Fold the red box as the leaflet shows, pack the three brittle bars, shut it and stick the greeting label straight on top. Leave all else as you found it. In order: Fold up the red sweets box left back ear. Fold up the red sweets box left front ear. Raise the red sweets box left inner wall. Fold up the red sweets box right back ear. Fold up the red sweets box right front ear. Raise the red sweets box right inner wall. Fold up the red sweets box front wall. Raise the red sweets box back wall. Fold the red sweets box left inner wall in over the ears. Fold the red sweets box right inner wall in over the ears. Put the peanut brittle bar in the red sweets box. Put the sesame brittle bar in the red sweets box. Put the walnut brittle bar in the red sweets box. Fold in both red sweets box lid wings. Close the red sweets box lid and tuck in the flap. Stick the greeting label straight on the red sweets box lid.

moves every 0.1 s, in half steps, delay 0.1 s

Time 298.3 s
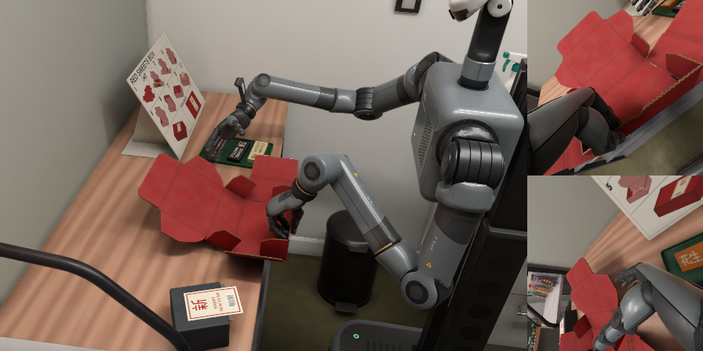C534 R483698587502507400423563503096t517487622i529606623m506607624r482607621e592681626 L527718514520598497597480483000t516471623i523457622m506457622r487452621e601706457

hold
hold
R500500500
hold
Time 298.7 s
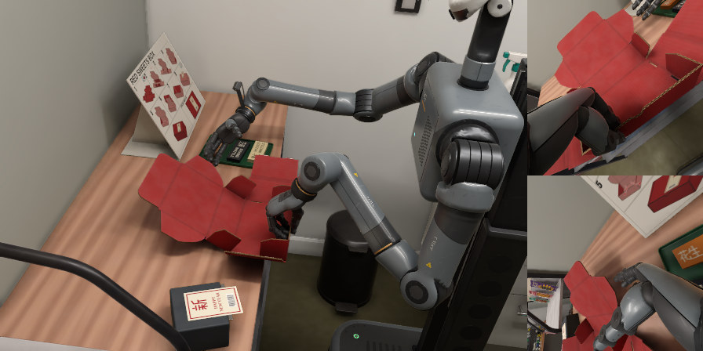C534 R481701587498504400425566504096t517487622i529606623m506607624r482607621e592682625 L527718514520598497597480483000t516471623i523457622m506457622r487452621e601706457

Rt500499500i500502500
Rt500494498i501508497m500504498r500502499
Rt500486493i502515491m500512493r499508496
Rt500481489i502518488m500519488r498516490 Lm500509494
Rt500483488i502516487m500518487r498517487
Ri501512489m500512490
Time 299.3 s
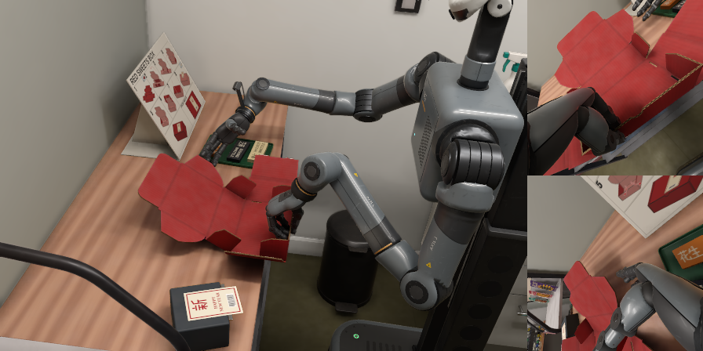C534 R481701587498504400425566504096t517471614i531621616m506622615r481618615e592682625 L527718514520598497597480483000t516471623i523457622m506457621r487452621e601706457

Rt500495494m500506494r499508493
Rr499506495
hold
R503502494t500505503i499492506m500495505r501495505
